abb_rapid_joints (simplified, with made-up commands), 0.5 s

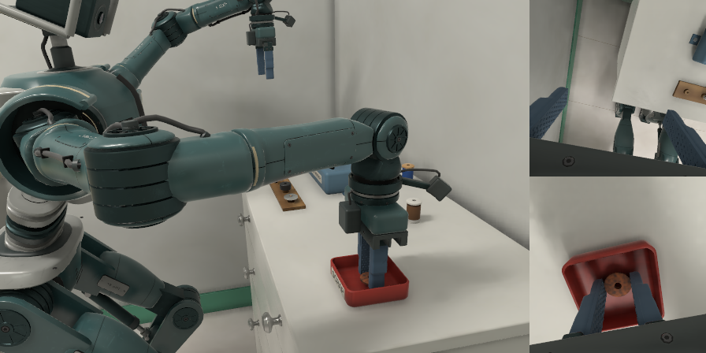R joints 102 64 -104 86 -85 88 -156, 486 -411 23, -1 -1 -100, -5 -100 1, 29. L joints 133 43 -114 80 -61 103 -146, 482 280 245, 0 0 -100, 0 -100 0, 110. Torso joints 243. Base. Camera 259 -879 371, 16 92 -35, 98 -19 -7
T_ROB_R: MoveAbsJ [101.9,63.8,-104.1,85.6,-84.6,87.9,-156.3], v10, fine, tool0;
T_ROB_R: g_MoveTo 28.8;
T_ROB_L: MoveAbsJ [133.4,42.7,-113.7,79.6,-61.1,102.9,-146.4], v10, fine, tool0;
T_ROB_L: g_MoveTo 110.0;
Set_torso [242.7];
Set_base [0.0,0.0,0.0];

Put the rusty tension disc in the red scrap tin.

T_ROB_R: MoveAbsJ [102.6,63.6,-106.7,85.5,-84.1,86.1,-156.3], v30, fine, tool0;
T_ROB_R: g_MoveTo 40.8;
T_ROB_L: MoveAbsJ [133.4,42.7,-113.7,79.5,-61.0,102.9,-146.5], v10, fine, tool0;
Set_base [-0.2,0.0,0.0];
